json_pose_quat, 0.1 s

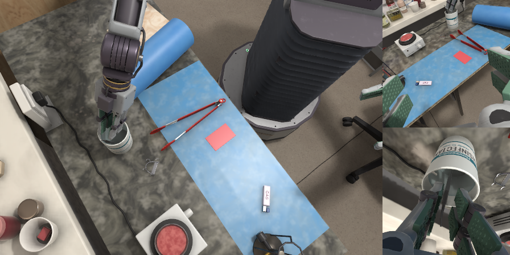R 646 -614 140, 47 -15 -87, 29 96 -1, 20. L 549 5 287, 23 -83 -50, -95 -30 7, 112. Camera 859 -395 847, -34 0 -94, -19 98 7
{"right": {"position": [0.646, -0.614, 0.140], "rotation": [0.253, 0.142, 0.956, -0.041], "gripper": 0.020}, "left": {"position": [0.549, 0.005, 0.287], "rotation": [0.317, 0.709, -0.500, 0.384], "gripper": 0.112}}

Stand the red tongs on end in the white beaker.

{"right": {"position": [0.633, -0.609, 0.177]}, "left": {"position": [0.549, 0.006, 0.287], "rotation": [0.317, 0.708, -0.500, 0.385]}}
